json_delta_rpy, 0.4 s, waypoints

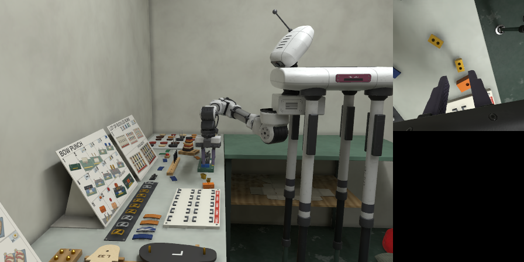R 545 89 104, -1 -1 -100, -99 12 1, 33. Base. Camera 482 1518 516, 8 -98 -18, -100 -8 -1

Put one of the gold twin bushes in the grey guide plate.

{"arm": {"position": {"x": -0.5, "y": 5.9, "z": -74.6}, "rotation": {"roll": 0.3, "pitch": -0.2, "yaw": 1.1}}, "base": {"forward": 0.1, "left": 0.1, "turn_left": 0.0}}
